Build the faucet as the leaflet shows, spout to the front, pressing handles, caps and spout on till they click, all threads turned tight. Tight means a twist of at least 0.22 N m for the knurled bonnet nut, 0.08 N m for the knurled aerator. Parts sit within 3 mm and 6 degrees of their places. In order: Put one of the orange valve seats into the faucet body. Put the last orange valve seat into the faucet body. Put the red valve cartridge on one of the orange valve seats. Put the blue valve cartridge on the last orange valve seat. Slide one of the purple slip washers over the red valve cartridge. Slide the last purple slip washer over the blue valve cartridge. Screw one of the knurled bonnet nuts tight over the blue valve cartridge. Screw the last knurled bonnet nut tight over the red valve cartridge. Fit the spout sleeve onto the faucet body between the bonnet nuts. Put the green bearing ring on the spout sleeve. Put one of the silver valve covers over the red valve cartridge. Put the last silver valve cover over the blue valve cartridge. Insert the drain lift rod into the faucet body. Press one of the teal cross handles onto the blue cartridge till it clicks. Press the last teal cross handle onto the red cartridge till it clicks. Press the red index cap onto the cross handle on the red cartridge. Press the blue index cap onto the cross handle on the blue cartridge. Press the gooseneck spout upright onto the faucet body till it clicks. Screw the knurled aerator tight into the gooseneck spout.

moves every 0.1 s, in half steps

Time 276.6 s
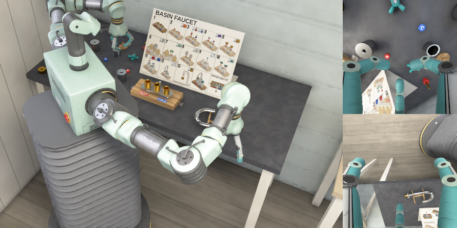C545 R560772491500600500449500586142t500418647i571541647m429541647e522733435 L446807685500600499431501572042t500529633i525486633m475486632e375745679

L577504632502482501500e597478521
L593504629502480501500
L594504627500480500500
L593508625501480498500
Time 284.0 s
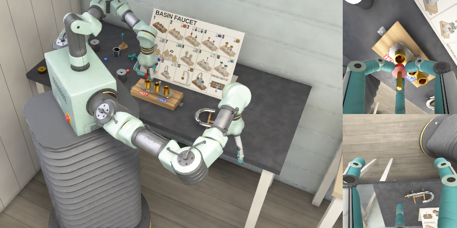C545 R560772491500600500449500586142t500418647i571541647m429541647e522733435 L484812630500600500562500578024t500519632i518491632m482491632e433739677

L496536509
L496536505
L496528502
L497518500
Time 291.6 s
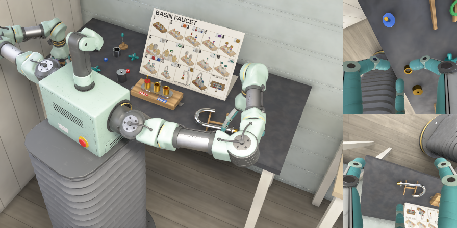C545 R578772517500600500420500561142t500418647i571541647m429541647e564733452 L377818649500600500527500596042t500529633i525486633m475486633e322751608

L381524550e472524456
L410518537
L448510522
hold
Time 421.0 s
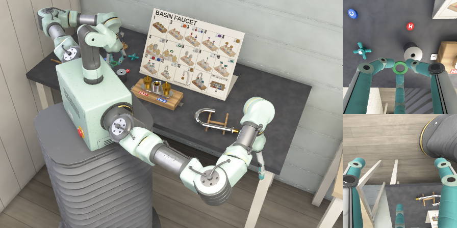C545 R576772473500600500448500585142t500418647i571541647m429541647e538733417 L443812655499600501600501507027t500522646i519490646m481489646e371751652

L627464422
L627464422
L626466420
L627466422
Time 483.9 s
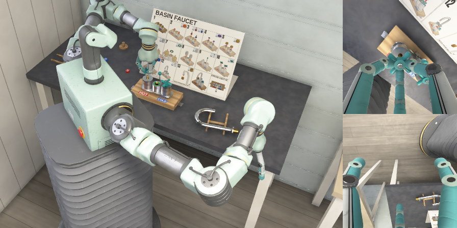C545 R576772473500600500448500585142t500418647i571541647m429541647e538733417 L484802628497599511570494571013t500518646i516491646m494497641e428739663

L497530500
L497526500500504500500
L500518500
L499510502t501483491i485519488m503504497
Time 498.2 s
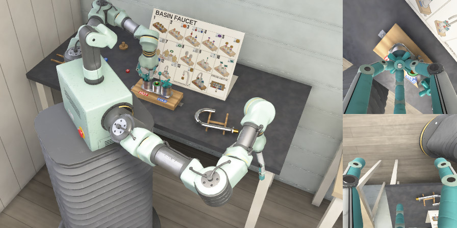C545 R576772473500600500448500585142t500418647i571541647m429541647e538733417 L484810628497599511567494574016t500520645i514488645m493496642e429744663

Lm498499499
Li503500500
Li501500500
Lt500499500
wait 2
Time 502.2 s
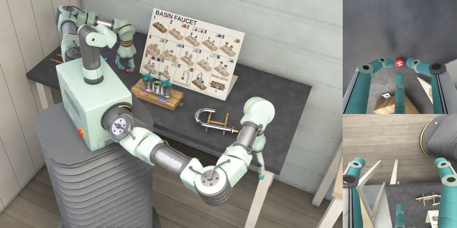C545 R576772473500600500448500585142t500418647i571541647m429541647e538733417 L456833671500600500541500591030t500524646i520489646m480489646e389752660

L498528499t500501500i501500500m499499500
L498514499t500500501i501499500
Lm499499501
hold
Lt500496500i497502501m502501501
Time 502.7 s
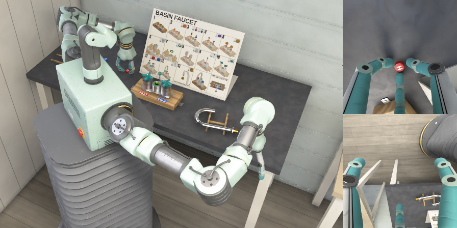C545 R576772473500600500448500585142t500418647i571541647m429541647e538733417 L456835671500600500541500591031t500523647i520488646m480488646e390753660

Lt500494499i492505500m509505500
Lt500494500i494504500m504503500
L498500499t500495500i495503500m505503500
Lt500495500i497502500m504502500
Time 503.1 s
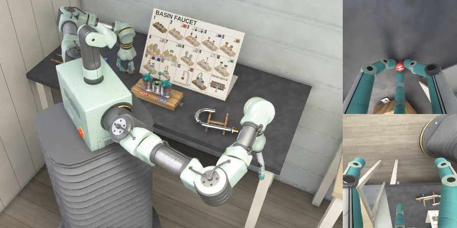C545 R576772473500600500448500585142t500418647i571541647m429541647e538733417 L456835671500600500541500591019t500517647i515492647m485491647e390753660

Lt500498499i495503498m505503498
Lt500495497i491505495m509505495
Lt500492495i488507493m512507493
Li489506494m511506494
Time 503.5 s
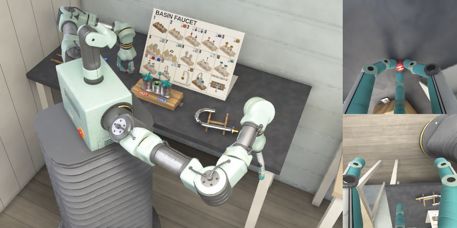C545 R576772473500600500448500585142t500418647i571541647m429541647e538733417 L456836671500600500541500591016t500517646i513493646m486492646e390753660

hold
hold
L498470499
L501440496
L516408477501498498500e499474502
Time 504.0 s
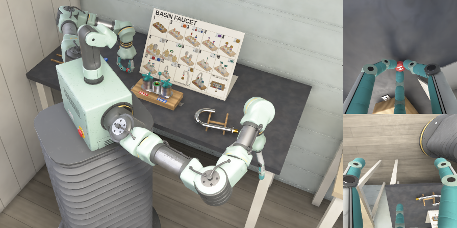C545 R576772473500600500448500585142t500418647i571541647m429541647e538733417 L456832671500600500541500591016t500517646i513493646m486492646e389752660

L531398451500494500500
L552400421500492500500
L566408399500492500500
L575418388500490500500
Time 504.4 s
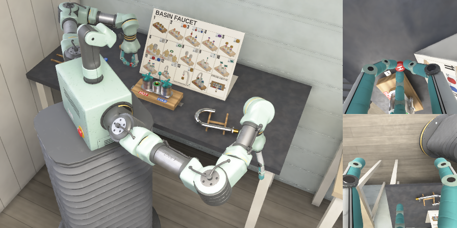C545 R576772473500600500448500585142t500418647i571541647m429541647e538733417 L463815660500600501538499593016t500517646i513493646m486492646e393748661

L578422383500490500500e598474518
L578426383497490500500e613468515
L575430384497490500500
L562450401
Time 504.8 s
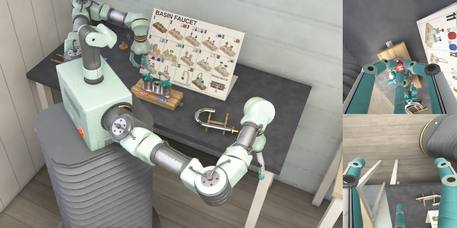C545 R576772473500600500448500585142t500418647i571541647m429541647e538733417 L477803640500600501532499595016t500517646i513493646m486492646e411743664

L546470424500494500500
L526488457
hold
L501498496498500499500
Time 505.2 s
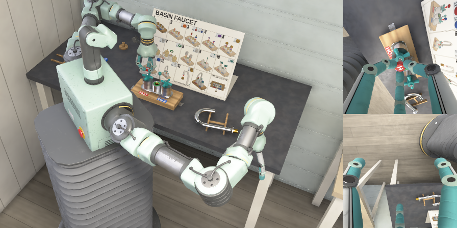C545 R576772473500600500448500585142t500418647i571541647m429541647e538733417 L484799630500600501529499596016t500517646i513493646m486492646e422741664

hold
hold
hold
hold
L497508500500502500500m509507495
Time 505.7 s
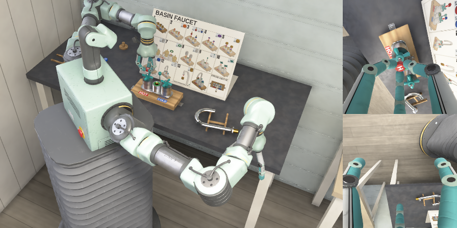C545 R576772473500600500448500585142t500418647i571541647m429541647e538733417 L484799630500600500530500596016t500517646i513493646m486492646e422741664

L496518502500504500500
L496528502
L496530502
L497526500
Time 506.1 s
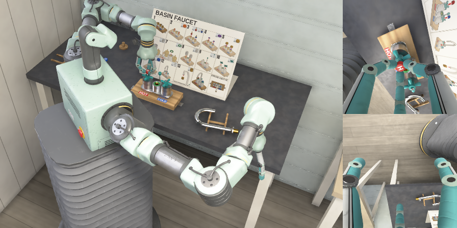C545 R576772473500600500448500585142t500418647i571541647m429541647e538733417 L483803631500600500531500595016t500517646i513493646m486493646e421743664

L497520500
hold
hold
Li491506495m511506495
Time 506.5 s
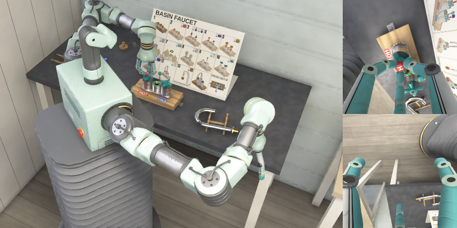C545 R576772473500600500448500585142t500418647i571541647m429541647e538733417 L483806631500600500531500595016t500516646i513492646m486492646e421745664

hold
hold
Lt500496498i495503497m506503497
Lt500501500i499500500m500501500
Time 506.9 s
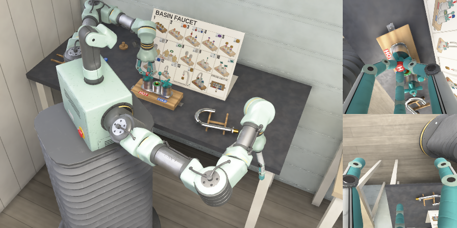C545 R576772473500600500448500585142t500418647i571541647m429541647e538733417 L483806631500600500531500595016t500516646i513492646m486492647e421745664

Lt500502500i501499500m499500500
Lt500503500i502499500m498499500
Li502499500m498499500
hold
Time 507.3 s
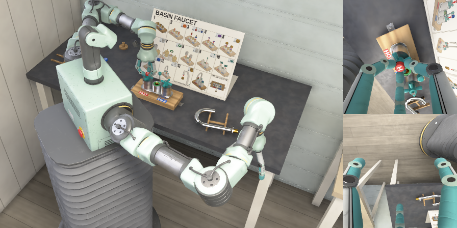C545 R576772473500600500448500585142t500418647i571541647m429541647e538733417 L483806631500600500531500595022t500519646i515491646m483491647e421745664

hold
Li502499500m499499500
hold
Lt500501501
L498490499i501500500
L498478499i501500500
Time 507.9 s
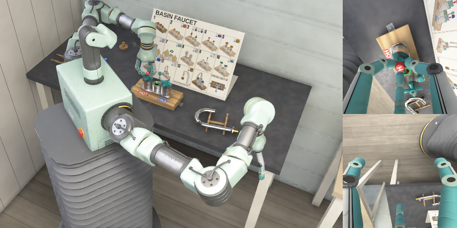C545 R576772473500600500448500585142t500418647i571541647m429541647e538733417 L483806631500600500531500595025t500521647i517489647m482490647e421745664

L498472499
L497476500
L497484500
hold
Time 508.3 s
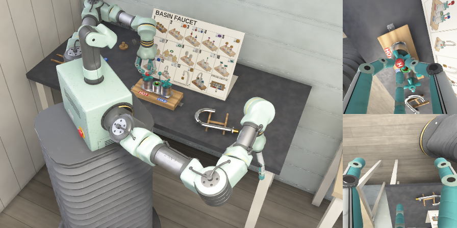C545 R576772473500600500448500585142t500418647i571541647m429541647e538733417 L483802631500600500531500595026t500521647i518489647m482490647e421743664

hold
hold
Lt500494500i496503500m505503500
hold
Lt500494500i496502500m505503500
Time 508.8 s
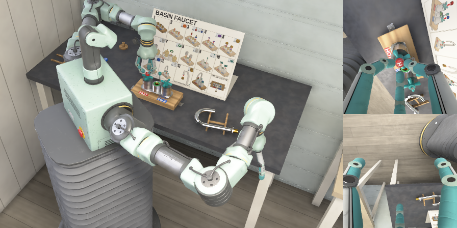C545 R576772473500600500448500585142t500418647i571541647m429541647e538733417 L483802631500600500531500595019t500516647i516491647m485491647e421743664

Lt500494500i495502500m505503500
Lt500494500i496502500m505503500
Lt500494500i496503500m505503500
Lt500494500i495503500m506503500
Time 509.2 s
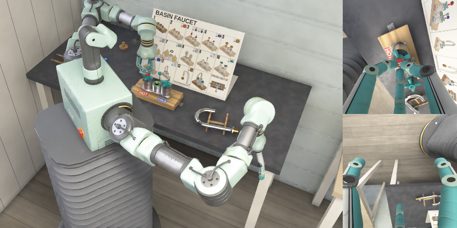C545 R576772473500600500448500585142t500418647i571541647m429541647e538733417 L483802631500600500531500595006t500510647i511494647m490495647e421743664

Lt500494500i495503500m506503500
Li495503499m505503499
Lt500498499m503502498
Lt500495497i495503497m507505496
Li495503497
Lt500494497i494503497m508505496
Lm507505496
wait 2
Lt500495497i495503497m507504496
hold
L496500499
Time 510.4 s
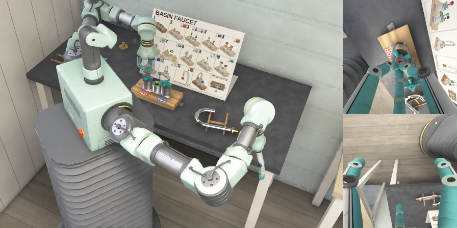C545 R576772473500600500448500585142t500418647i571541647m429541647e538733417 L483802631500600500531500595000t500506647i507496647m494496648e421743664

Lm506504496
hold
hold
L497510500t500496497
L497524500
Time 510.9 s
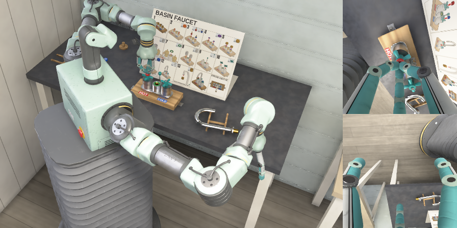C545 R576772473500600500448500585142t500418647i571541647m429541647e538733417 L483803631500600500531500595000t500506647i507496647m494496648e421743664

L497528500t500496498m506503497
L497528500t500492496i491505495m510506495
Lt500484491i481510488m519511487
Lt500477486i473515479m527516478
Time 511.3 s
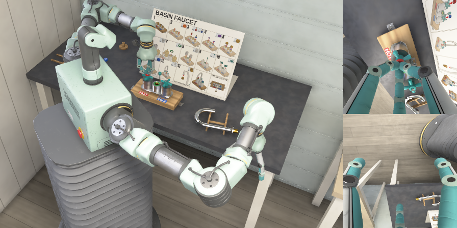C545 R576772472500600500448500585142t500418647i571541647m429541647e538733417 L483804630501600501531499595000t500506646i507497646m495496646e421744664

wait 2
Lt500478487m526517479
hold
L493512502t500482489i478513483m523515482
L493490502t500497496i492505493m507507493
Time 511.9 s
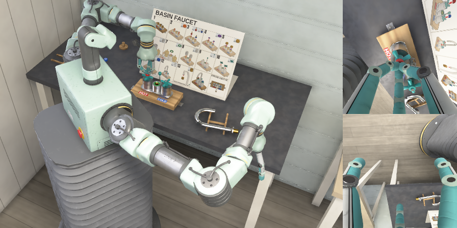C545 R576772473500600500448500585142t500418647i571541647m429541647e539733417 L484804630501600501531499595000t500504646i506496646m496495646e421744664

L494462501t500515500i510495499m489496499
L496432502t500521501i516491501m482491501
L479434517m484491502
L449472546
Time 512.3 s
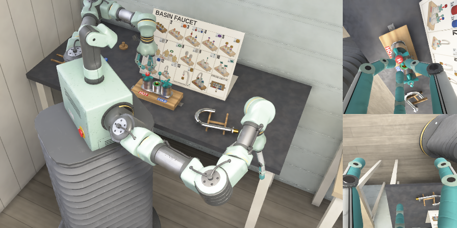C545 R576772473500600500448500585142t500418647i571541647m429541647e538733417 L483796632500600500531500595028t500523647i519490646m482489646e420740664

L418514578
L398540601
L391548610500502500500
L391550613
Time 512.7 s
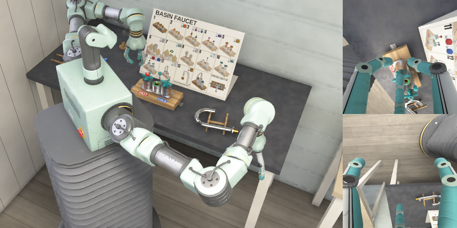C545 R576772473500600500448500585142t500418647i571541647m429541647e538733417 L468800647500600500531500595036t500526647i522488647m478487647e399743662

L390548612
L391548610
L391546610
L391548610
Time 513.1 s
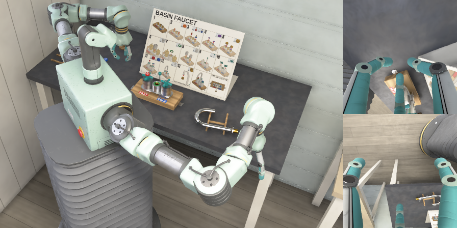C545 R576772473500600500448500585142t500418647i571541647m429541647e538733417 L450809666500600500532500595036t500526647i522488647m478487647e380747656

L391548610
L391548610502502501500
L402542599
L421532578
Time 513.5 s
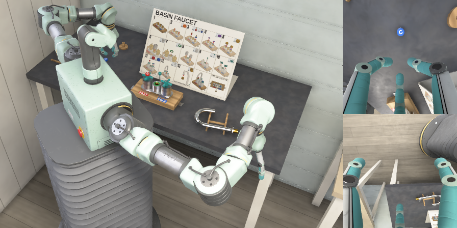C545 R576772473500600500448500585142t500418647i571541647m429541647e538733417 L432817685500600499533501595036t500526647i522488647m478487647e370748651

L448520551
L472510526
hold
hold
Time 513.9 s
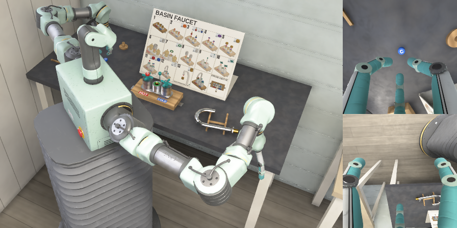C545 R576772473500600500448500585142t500418647i571541647m429541647e538733417 L425821692500600500533500594036t500526647i522488647m478487647e369748651

hold
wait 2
L500496497
L501496496
hold
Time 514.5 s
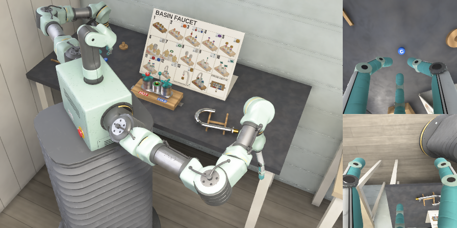C545 R576772473500600500448500585142t500418647i571541647m429541647e538733417 L425820691500600500533500594036t500526647i522488647m478487647e369748651

hold
hold
L494512511
L490528523
L488544521498500499500
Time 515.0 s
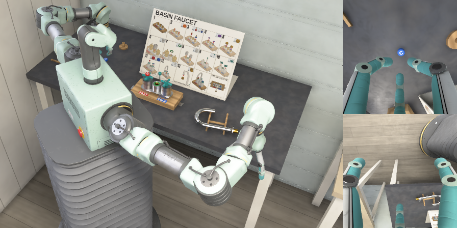C545 R576772473500600500448500585142t500418647i571541647m429541647e538733417 L425822693500600500533500594036t500526647i522488647m478487647e370749651

L493552512t500498499i498500499m502501499
L498554503t500495498i494503498m506504498
L498550499t500499500i499500500m501501500
L500540497t500497499i497502499m504502499
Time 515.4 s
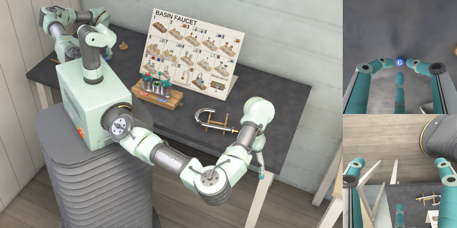C545 R576772473500600500448500585142t500418647i571541647m429541647e538733417 L424832695500600499533501594029t500523646i519489646m481489646e372749653

L500528497t500500501i501499501m498499501
hold
hold
hold
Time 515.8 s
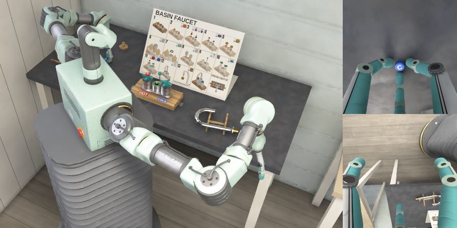C545 R576772473500600500448500585142t500418647i571541647m429541647e538733417 L424835695500600499533501594030t500523647i520488646m480488647e374750653

Lt500496500i497502500m504502500
Lt500495500i496503500
Lt500495500m505503500
Lt500495500i496503500m505503500
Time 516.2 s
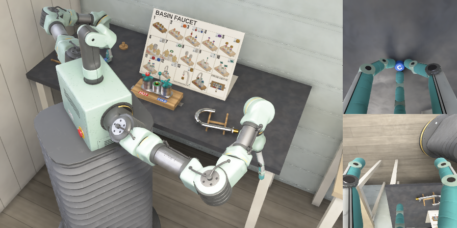C545 R576772473500600500448500585142t500418647i571541647m429541647e538733417 L424835695500600499533501594021t500518647i516491647m484491647e374750653

Lt500495500i496502500m505503500
Lt500499499i499500499m501501499
L498500499t500497498i495503497m505503497
Lt500493496i491505495m509505495
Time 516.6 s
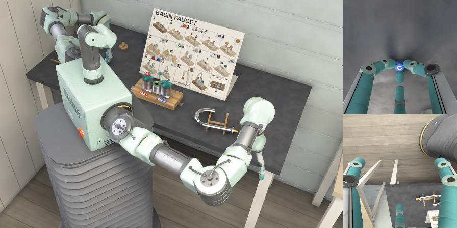C545 R576772473500600500448500585142t500418647i571541647m429541647e538733417 L424836695500600499533501594018t500517646i515491646m486492646e373750653

Lt500491496i489507494m511506494
hold
Li490506495
Lt500493497
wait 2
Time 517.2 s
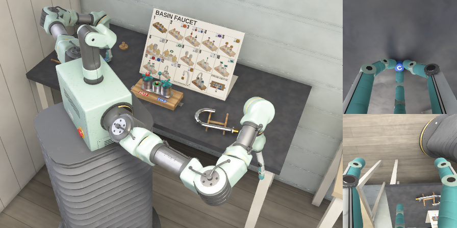C545 R576772473500600500448500585142t500418647i571541647m429541647e538733417 L424836695500600499533501594016t500516646i515492646m487492646e374750653

L498468499
L503442492500504500500
L534428466501520498500
L570434433501540498500
